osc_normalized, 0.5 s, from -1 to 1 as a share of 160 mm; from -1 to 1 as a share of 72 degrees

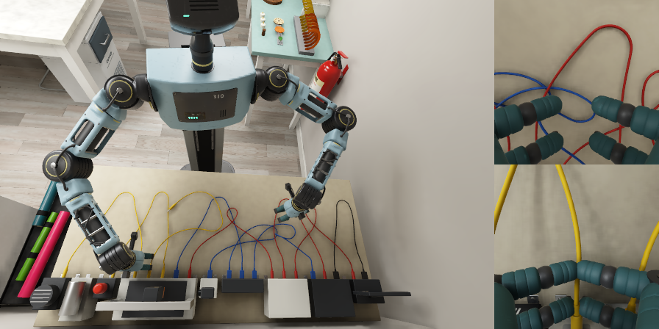R 505 -317 23, 0 0 -100, 21 98 0, 0, tips 19 -5 108, 19 6 109, -19 8 109, -19 -8 109. L 449 278 102, 0 0 -100, -13 99 0, 22, tips 19 19 109, 19 -19 109, -19 -19 109, -19 19 109. Base. Camera 624 -53 984, -42 21 -88, 21 97 13

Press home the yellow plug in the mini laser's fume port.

[-0.036, 0.007, -0.004, 0.000, 0.000, 0.000, 0.95, 0.000, -0.110, 0.044, 0.000, 0.127, 0.065, 0.000, 0.117, 0.061, 0.000, -0.118, 0.062, 0.005, 0.000, -0.003, 0.000, 0.000, 0.000, 0.60, 0.000, 0.000, 0.000, 0.000, 0.000, 0.000, 0.000, 0.000, 0.000, 0.000, 0.000, 0.000, 0.000, 0.000, 0.000]
